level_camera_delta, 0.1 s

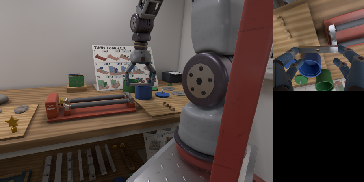R 19 175 744, 0 100 6, -99 0 -11, 96, tips 18 -57 146, 18 55 146, -18 47 147, -18 -49 147. Base. Camera 290, 1 28 96, 100 -3 0

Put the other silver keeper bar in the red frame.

R440485475499533500485t500504500i500495500m500502500r500498500 B500500500
